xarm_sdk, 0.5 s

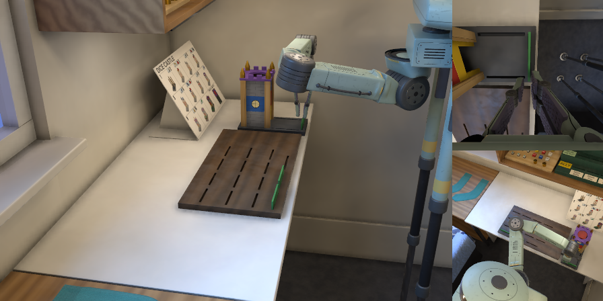R 544 -201 87, 2 0 -100, -100 1 -2, 14. Base. Camera 410 1566 770, 21 -88 -43, -98 -22 -3
arm.set_servo_cartesian([544.0, -200.7, 87.1, -179.0, 0.0, -90.5])
arm.set_gripper_position(99)
base.move(0.0, 0.0, 0.0)

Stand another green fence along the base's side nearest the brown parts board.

arm.set_servo_cartesian([550.7, -78.2, 87.2, -179.5, 0.2, -90.5])
base.move(-0.1, 0.0, 0.0)
